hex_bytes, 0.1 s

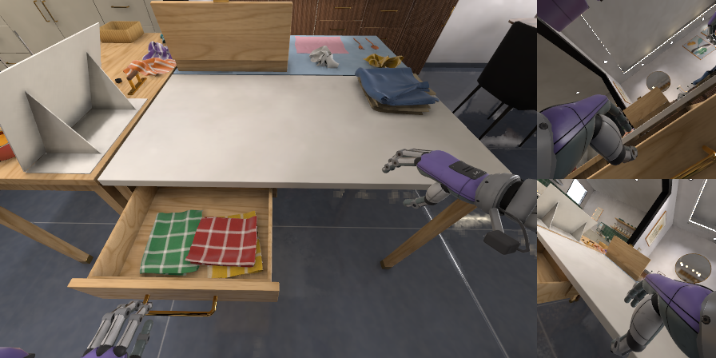R 283 352 279, -19 91 38, -39 -42 82, 67, tips 15 6 124, 21 87 125, 3 88 125, -12 88 122. L -228 458 49, -1 55 83, 0 83 -55, 27, tips 15 -26 125, 21 -68 125, 4 -68 125, -12 -68 122. Base. Head 0 50. Camera 1253, 0 77 64, 100 0 0

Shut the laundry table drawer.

8008008008008008004D480080080080080080080080080080080080084D89782083A7FC800B75800800800800800800800800800800800800800800800800800
